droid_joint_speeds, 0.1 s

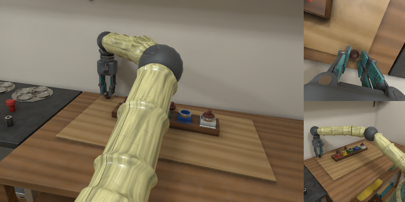R joints 113 7 63 54 -57 -85 43, 939 39 51, -1 0 -100, 4 100 0, 30. Torso joints 414. Base. Camera 14 -314 461, 90 13 -42, 18 -98 7

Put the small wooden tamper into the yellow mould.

[-0.01, 0.01, -0.02, 0.03, 0.00, 0.03, 0.01, 0.74, 0.000, 0.000, 0.000, 0.00]
